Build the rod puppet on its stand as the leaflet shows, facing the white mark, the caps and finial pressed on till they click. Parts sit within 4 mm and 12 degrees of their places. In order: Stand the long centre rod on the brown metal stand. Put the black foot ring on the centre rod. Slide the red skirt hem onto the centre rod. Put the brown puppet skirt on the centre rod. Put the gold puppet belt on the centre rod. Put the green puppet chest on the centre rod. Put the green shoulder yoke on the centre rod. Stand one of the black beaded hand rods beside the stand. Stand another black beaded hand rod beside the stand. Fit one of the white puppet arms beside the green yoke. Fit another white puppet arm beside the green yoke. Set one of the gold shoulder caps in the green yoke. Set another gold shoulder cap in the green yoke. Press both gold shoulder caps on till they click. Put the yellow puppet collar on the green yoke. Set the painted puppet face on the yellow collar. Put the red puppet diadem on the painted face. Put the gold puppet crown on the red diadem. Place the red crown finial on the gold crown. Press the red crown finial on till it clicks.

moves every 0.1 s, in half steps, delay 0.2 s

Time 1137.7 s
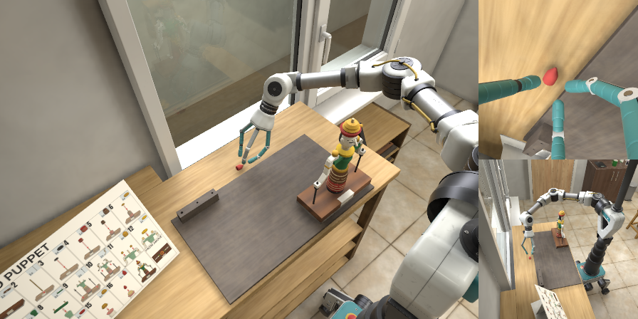C550 R490728438459587471558500418026t500469699i513507700m489507700e606651440

Ri496498500
Rm501499500
hold
hold
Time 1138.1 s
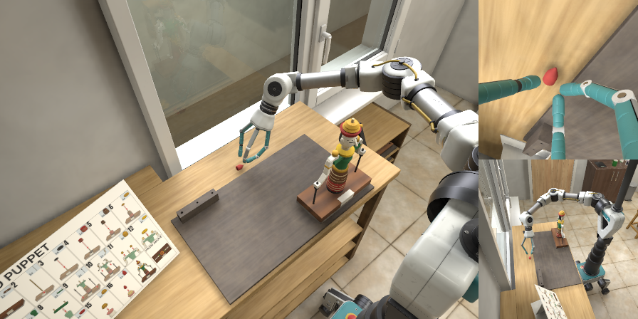C550 R490728438459587471558500418017t500469699i506504700m494503699e605651440

R491508492500496500500
R483520486500494500500
R476528482500492500500
R477530485500492500500
R483528486
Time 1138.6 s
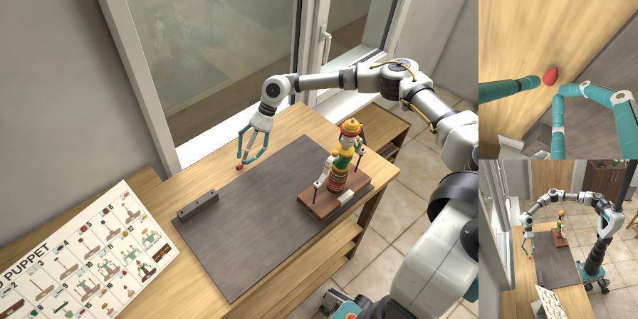C550 R488730437460587470560500420017t500469699i506504700m494503700e604652440

R491530492
R496526495
R499524497
hold
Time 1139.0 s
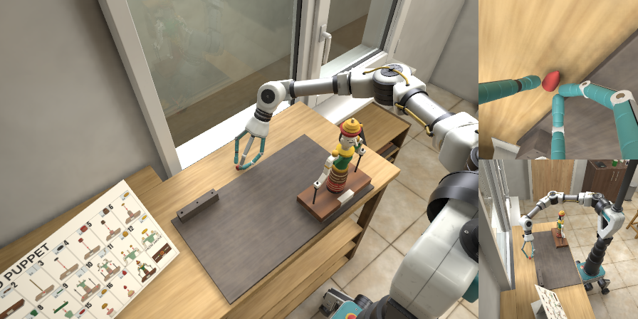C550 R485736436461587469562500421017t500469699i506504700m494503700e600655438

R499508497
hold
Ri499499500
hold
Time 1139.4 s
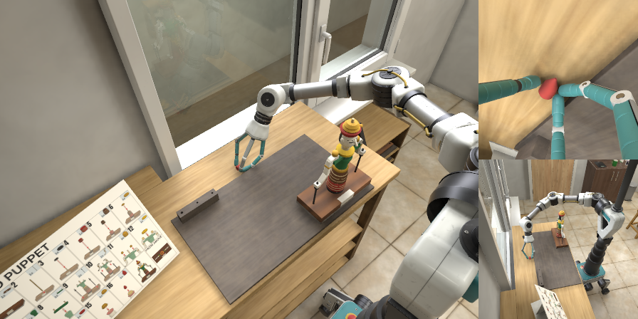C550 R485738436461587469562500421017t500469699i505503700m494503700e599657438

hold
Ri499499499
Rt500503500i497498500m503499500
Rt500505500m504498500
Rt500505500
Rt500501500m503499499
Rt500507498i490494495m511494495
